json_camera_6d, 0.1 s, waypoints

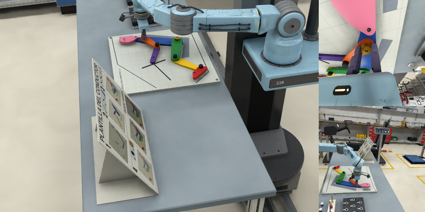R -75 -341 2015, 5 77 64, -16 -62 77, 23. Base. Camera 1061, -5 -77 -64
{"arm": {"position": [-0.075, -0.341, 2.015], "rotation": [-0.986, 0.141, -0.086, -0.156, -0.622, 0.767], "gripper": 0.023}, "base": [0.000, 0.000, 0.000]}

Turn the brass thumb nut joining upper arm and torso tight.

{"arm": {"position": [-0.074, -0.340, 2.014], "rotation": [-0.989, 0.130, -0.072, -0.138, -0.622, 0.770], "gripper": 0.000}, "base": [0.000, 0.000, 0.000]}
